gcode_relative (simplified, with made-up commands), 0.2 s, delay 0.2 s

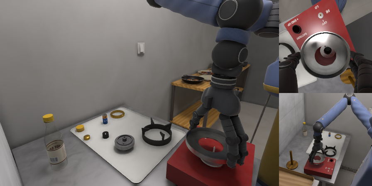R 623 -135 150, -1 -1 -100, 21 98 -1, 148, tips 0 -87 178, 15 83 179, -15 84 178. Base. Camera 1019 71 446, -50 -80 -33, -85 53 -1

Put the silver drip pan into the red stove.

G91 G1 X-0.6 Y1.0 Z-1.0 A0.0 B0.0 C0.0 S132.9
